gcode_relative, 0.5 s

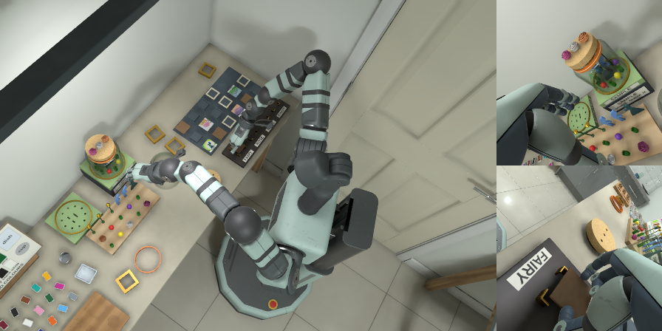R 321 -285 35, 0 0 -100, 31 95 0, 26, tips 13 12 91, 13 65 92, 5 37 54, -9 35 48. L 562 37 266, 0 0 -100, -100 0 0, 81, tips 13 10 103, 18 -89 104, 3 -89 105, -11 -90 102. Base. Camera 278 449 1526, -1 -41 -91, -95 -28 14

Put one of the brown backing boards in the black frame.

T1 G91 G1 X-1.5 Y0.2 Z-5.9 A0.1 B0.4 C0.8 S10.8
T2 G91 G1 X-0.5 Y-0.1 Z0.3
